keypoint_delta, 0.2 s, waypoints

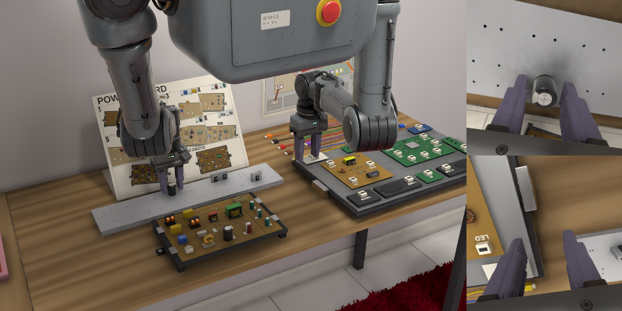R 192 747 1343, 0 100 0, -90 0 -45, 42. L -191 813 1293, 0 100 0, -89 0 -45, 37. Base. Camera 840, -1 49 87, 100 2 0

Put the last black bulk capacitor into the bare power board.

R500500500500500500500500499 L500502500533500516467500483 B499500500
